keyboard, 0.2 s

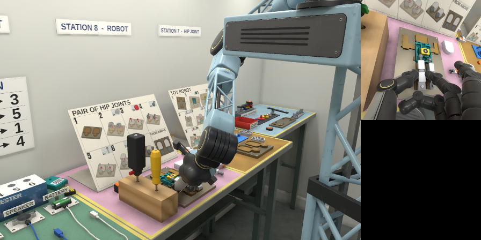R 20 457 883, -27 71 65, 67 -35 66, 12, tips 0 -17 176, 30 90 178, 0 19 180, -30 -25 119. Camera 510, 0 27 96, 100 -1 0

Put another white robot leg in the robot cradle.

> f3 x12
